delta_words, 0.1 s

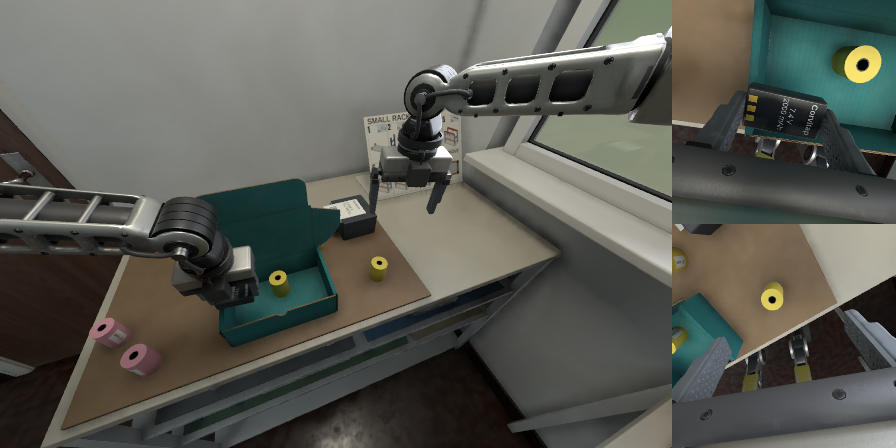R 136 290 362, 0 100 0, 100 0 0, 110. L -199 399 227, -8 99 13, 96 4 26, 69. Base. Head 0 43. Camera 528, 0 68 73, 100 0 0

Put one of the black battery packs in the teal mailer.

R right 0 L right 32 down 25 near 2 tipaway 2 ccw 4 tipright 2 close 10 B500500500
